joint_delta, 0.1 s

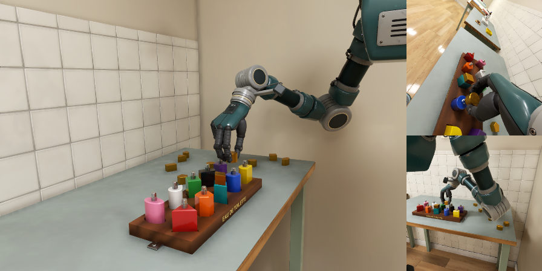R joints 22 23 -44 116 47 -78 -20, 395 56 120, 1 0 -100, 26 97 0, 24, tips 15 28 124, 24 67 125, 7 67 125, -10 42 56, -22 42 51. Torso joints 844. Base. Camera 84 750 316, 49 -85 -18, -87 -49 -3

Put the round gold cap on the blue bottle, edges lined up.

R488505495498495512495485t502514496i499493499m499494498r500500500l501499500 B500500500
